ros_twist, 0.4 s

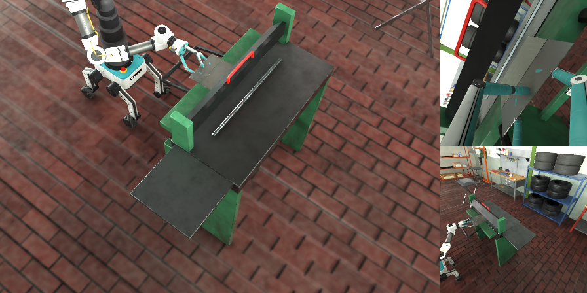R 754 -32 930, 99 1 -13, -13 0 -99, 70, tips 0 27 178, 35 33 200, -35 33 200. Base. Camera 1652 -1229 2746, -27 41 -87, 80 60 4

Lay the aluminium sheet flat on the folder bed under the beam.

twist: {linear: {x: 0.000, y: -0.002, z: 0.000}, angular: {x: 0.00, y: 0.00, z: 0.00}}
gripper: {position: 0.079}
thumb: {thumb_x: 0.000, thumb_y: -0.085, thumb_z: 0.060}
index: {index_x: 0.048, index_y: 0.059, index_z: 0.000}
middle: {middle_x: -0.049, middle_y: 0.059, middle_z: 0.000}
cmd_vel: {linear: {x: 0.000, y: 0.000}, angular: {z: 0.000}}
